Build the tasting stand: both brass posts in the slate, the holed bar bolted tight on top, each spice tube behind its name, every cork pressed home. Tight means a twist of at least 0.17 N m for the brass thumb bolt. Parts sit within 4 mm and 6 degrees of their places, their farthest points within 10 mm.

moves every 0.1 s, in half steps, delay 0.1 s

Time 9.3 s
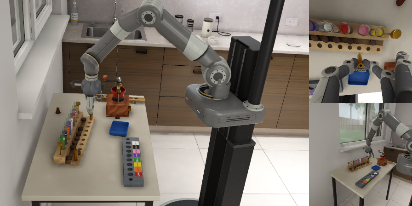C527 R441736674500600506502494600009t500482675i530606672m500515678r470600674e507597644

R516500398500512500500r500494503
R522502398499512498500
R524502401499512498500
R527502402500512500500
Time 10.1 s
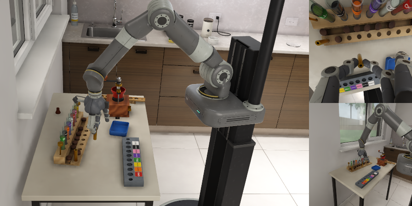C527 R453737633501600506520494598009t500482675i530605672m500515678r470595676e515593620

R552502409500512500500
R556502414499512498500
R558502417499512498500e538488461
R562502419500512500500e542488460
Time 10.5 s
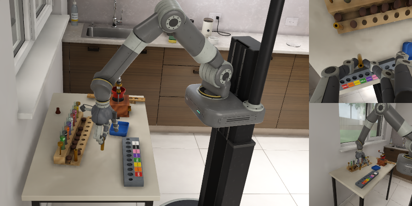C527 R464737613502600506530494595009t500482675i530605672m500515678r470595676e523590608

R567502421500512500500e543490458
R569502421499512498500e545492460
R569504424499512498500e546494461
R569506427500512500500e546496461
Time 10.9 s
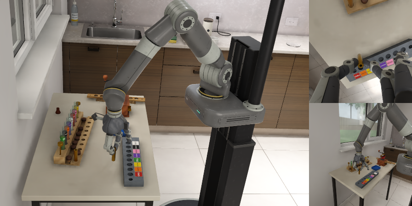C527 R479738595502600506539494592009t500482675i530605672m500515678r470595676e532588599

R569506427500512500500e544498463
R564510430499508498500e540502464
R556516440500504497500e533508467
R541520458e518510475
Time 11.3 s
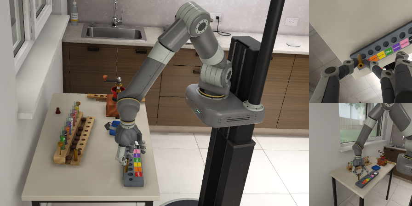C527 R493740580503600505545494589009t500482675i530605672m500515678r470595676e543587590

R522518474500500500500e506510485
R508512491
R502504499
hold
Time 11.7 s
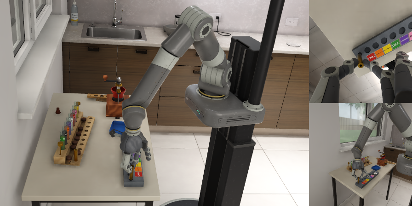C527 R498743575503600506546493589009t500482675i530605672m500515678r470595676e545590586

hold
hold
R500502503500502497500
R497504505500502494500
R495506504
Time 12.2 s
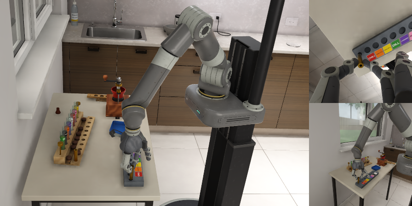C527 R498743575504600506546493588009t500482675i530605672m500515678r470595676e544590586

R497508500
R500508500
R500508500
R500508500
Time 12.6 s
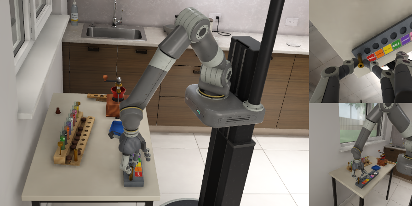C527 R497745575506600506546492588009t500482675i530605672m500515678r470595676e542592586

R500508500
hold
hold
R501500502t500510496i500502499m500484494
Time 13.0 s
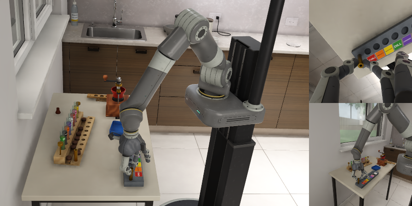C527 R497746575506600506546492588009t500483675i530605672m500515678r470595676e542592585

Rt500504499i500501500m500494498
Rt500499500m500501500
R500500500t500498500i500499501m500502500
Rt500497500m500503500
Rt500496500m500503500
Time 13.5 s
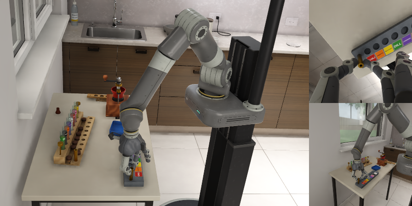C527 R497746575506600506546492588014t500481676i530605672m500517678r470595676e542592585

Rt500493500i500510493m500506500r500515492
Rt500495500r500519489
R498496501i500509493r500519489
R490482506i500509493r500516489
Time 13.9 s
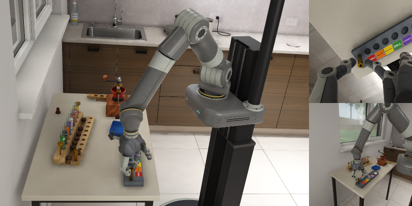C527 R497746575506600506546492588025t500475676i530613667m500523678r470610668e542592585

R476470512t500499500i500510492r500511491
R451468523500506500500i500508493r500506494
R427472535500512500500r500505496
R414480541498516501500r500503497
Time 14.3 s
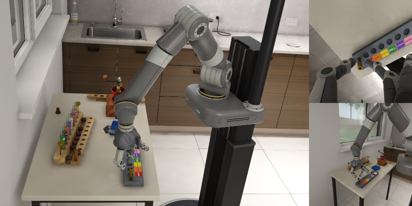C527 R490740579506600506549492587026t500474676i530622659m500524678r470619662e541590588

R411486543500518503500i500504496
R410490542501518502500r500505496
R410494542501518502500r500503497
R410498542500518503500i500503497
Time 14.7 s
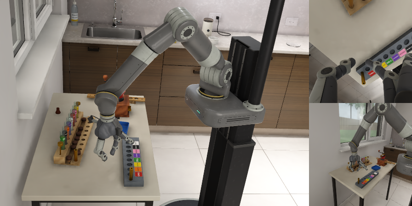C527 R470737588506600505560492579027t500474676i530621660m500524678r470620661e532594592

R409498545500518503500r500505496
R411500543498518501500r500503497
R411502540498518501500i500503497
R414508541500516503500r500505496
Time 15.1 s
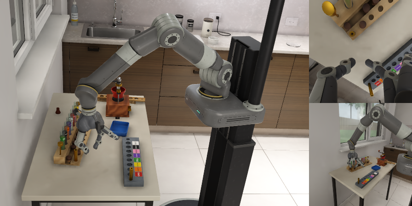C527 R450737598506600504571493570027t500474676i530620661m500524678r470619662e521601595

R424512537500512503500r500508492
R447516527500506503500i500503497r500508493
R468518514500502503500r500505496
R487512503i500503497
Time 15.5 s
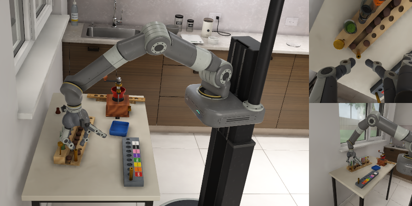C527 R435740605505600504576494565027t500474676i530619662m500524678r470623659e511611599

Ri500503497r500501499
Ri500503497
hold
R500502500i500505496
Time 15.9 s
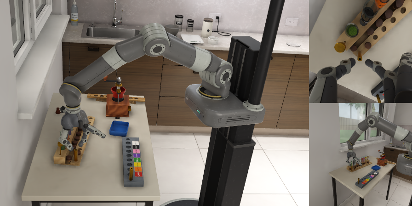C527 R434741605504600504576494565027t500474676i530616665m500524678r470625657e510612599

R500512503i500506495
R500522503i500506495
R498528501i500505496
R500526500t500505500i500506495m500495500
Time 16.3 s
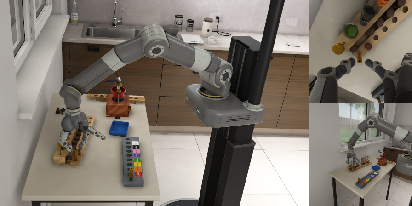C527 R434745605504600504576494565027t500474676i530620661m500524678r470625657e509615599

R501522502m500496500
R500516500t500504499i500501499m500493498r500498502
Rt500503500i500501499m500496500r500499500
R500502500t500504500m500496500
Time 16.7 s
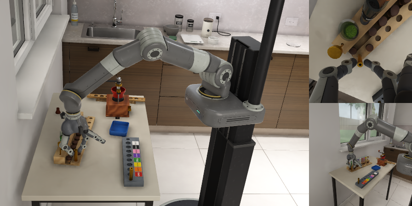C527 R434749605504600504576494565017t500478675i530623659m500518677r470624657e508617599

Ri500502498m500497501r500501499
Rt500501500m500499500
Rt500505498i500500499m500491496r500502498
Rt500510496i500497502m500483492r500497502
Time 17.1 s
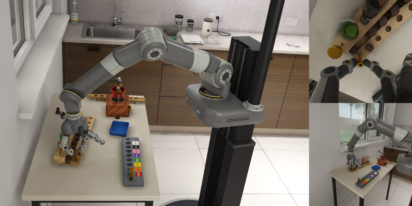C527 R434749605504600504576494565013t500480676i530622660m500517678r470622660e508617599

R501496502t500513494i500494505m500479490r500493505
R501482502i500494505m500481492r500493505
R505466506t500513495i500495503m500481492r500496503e509474508
R522454520502502499500i500496503r500499501e519454513
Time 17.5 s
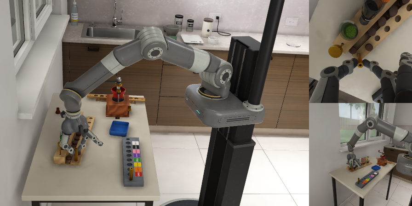C527 R435745606504600504576494565010t500482675i530611668m500515677r470608670e509614599

R541450536500504500500i500496503
R561460551500508500500i500495503r500501499
R571474560502512499500i500498501
R574488563500512497500
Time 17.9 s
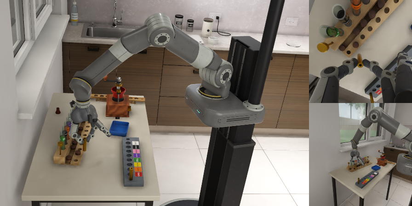C527 R445737615504600504579494561010t500482675i530606671m500515677r470608670e514604602

R575496565499512498500i500497502r500497502
R575498568500514500500r500495503
R577500566502514499500
R575504565500514497500i500499500r500498501
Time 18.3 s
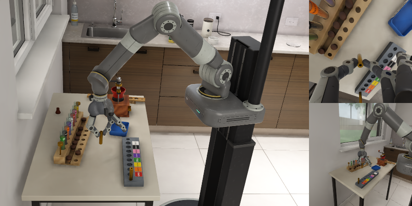C527 R462736629504600503585495553010t500482675i530604673m500515677r470605672e520593608

R575506565500512497500i500501499r500498501
R575508565502512499500i500500499r500498501
R574510563502512499500i500497501r500498501
R567514558502510499500i500495502r500498501
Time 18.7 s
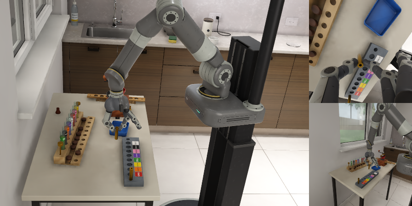C527 R479738643505600503590494544010t500482675i530603673m500515677r470602673e523587615

R558518551500508500500i500494503r500498501
R541520536i500494503
R522518520
R508510506
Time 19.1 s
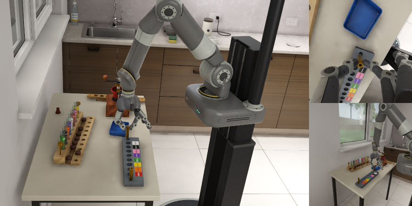C527 R490742653505600502591495540010t500482675i530596676m500515677r470600674e522585624

hold
hold
hold
R500500500
R500502500500500497500
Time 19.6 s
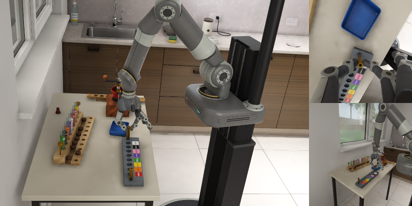C527 R490743653505600502591494540010t500482675i530595676m500515677r470600674e521585624

R500504500
R500506500
R498508501
R500508500
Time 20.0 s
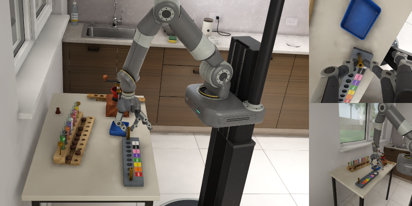C527 R491744653507600503591493540010t500482675i530595676m500515677r470600674e520586624

R500508500
R500508500
R500506500
R500504500
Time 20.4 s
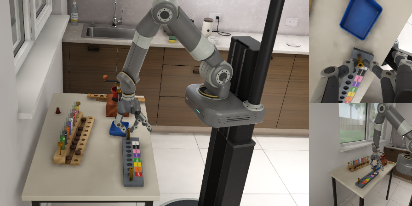C527 R490746653507600503591493540010t500482675i530595676m500515677r470600674e518588624

Re498500507
hold
hold
R500498500t500509497m500486495r500499500
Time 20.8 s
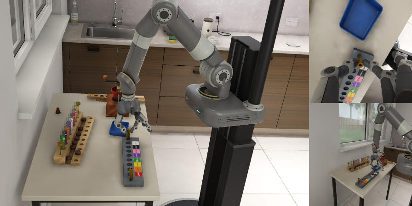C527 R490746653506600502591493540010t500482675i530595676m500515677r470600674e518588625

Rt500503499m500496499
R500498500t500499500m500501500r500501500
Rt500498500m500502500
Rt500497500m500503500
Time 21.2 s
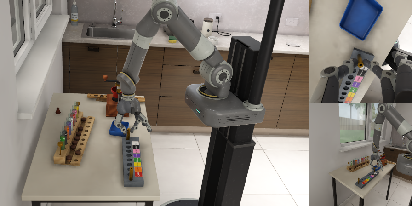C527 R490746653506600503591493540012t500481675i530595676m500516678r470600674e518587625

Rt500495500i500502499m500504500r500501499
Rt500495500i500515492m500505500r500510493
Ri500517491m500504500r500513492
R500492500i500516490m500503500r500515490
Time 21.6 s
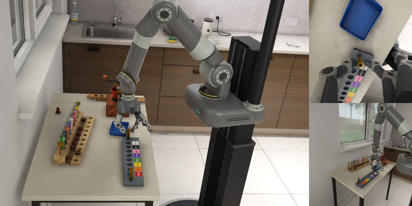C527 R490746653506600503591493540022t500476675i530604672m500521678r470606671e518587625

R500474503i500513490r500513490
R499450508t500493500i500511491m500507500r500509492
R498426520499498498500t500485500i500509493m500515500r500509492
R495414535499492498500t500480500i500506495m500520500r500507494
